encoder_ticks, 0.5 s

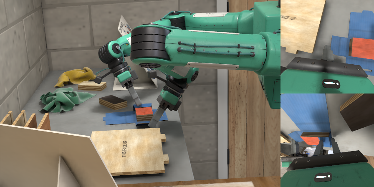R joints 88 28 -96 83 -63 91 -140, 566 -98 38, -46 16 -88, 18 -95 -27, 29. L joints 101 17 -116 124 60 -91 119, 496 73 17, 53 26 -81, 19 -96 -18, 0. Torso joints 518. Base. Camera 322 1517 582, 14 -94 -30, -99 -12 -6
3051,2369,961,2998,1328,3088,452,29,3192,2242,732,3457,2726,1010,3399,0,518,0,0,2048

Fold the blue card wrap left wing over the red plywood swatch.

3049,2366,957,2997,1323,3088,453,28,3199,2227,757,3441,2744,1008,3396,0,519,0,0,2048
